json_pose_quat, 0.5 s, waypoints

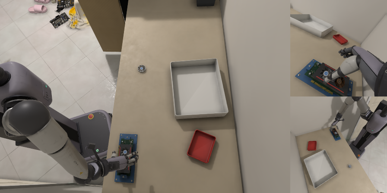R 382 -353 113, 22 42 -88, 93 -36 6, 81, tips 13 -10 103, 18 89 104, 3 90 105, -11 90 102. Base. Camera 520 -501 948, 2 41 -91, 95 -29 -10
{"arm": {"position": [0.382, -0.353, 0.113], "rotation": [0.114, -0.797, -0.552, -0.216], "gripper": 0.081, "thumb": [0.013, -0.010, 0.103], "index": [0.018, 0.089, 0.104], "middle": [0.003, 0.090, 0.105], "ring": [-0.011, 0.090, 0.102]}, "base": [0.000, 0.000, 0.000]}

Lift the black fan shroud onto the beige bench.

{"arm": {"position": [0.361, -0.362, 0.108], "rotation": [0.123, -0.801, -0.558, -0.180]}}
